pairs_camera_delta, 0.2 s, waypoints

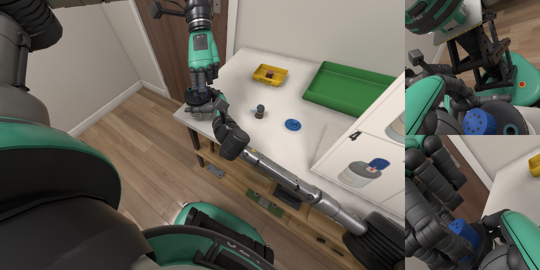R -13 -123 466, -75 -32 58, 59 -71 37, 96, tips 15 -11 123, 21 105 125, 4 104 126, -13 103 122, -27 99 105. L -7 -143 413, 9 54 84, -4 -84 55, 57, tips 16 -10 124, 24 -83 125, 5 -83 125, -10 -42 59, -22 -41 54. Base. Head 26 46. Camera 395, -10 -53 -84

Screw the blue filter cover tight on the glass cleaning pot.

R: position x=+3 y=+1 z=-3 rotation rx=-0.1 ry=+0.0 rz=+0.0 thumb thumb_x=+0 thumb_y=-2 thumb_z=-1 index index_x=+0 index_y=+0 index_z=+1 middle middle_x=+0 middle_y=+1 middle_z=+0 ring ring_x=+0 ring_y=+2 ring_z=+0 little little_x=-1 little_y=+5 little_z=-3 | L: position x=-1 y=-8 z=-12 grip=+19 thumb thumb_x=-1 thumb_y=+8 thumb_z=+0 index index_x=+0 index_y=-9 index_z=+0 middle middle_x=+1 middle_y=-9 middle_z=+0 ring ring_x=+0 ring_y=+2 ring_z=+5 little little_x=+1 little_y=+1 little_z=+4 | base forward=+0 left=+0 turn_left=+0.0 | head pan=-0.1 tilt=-0.1
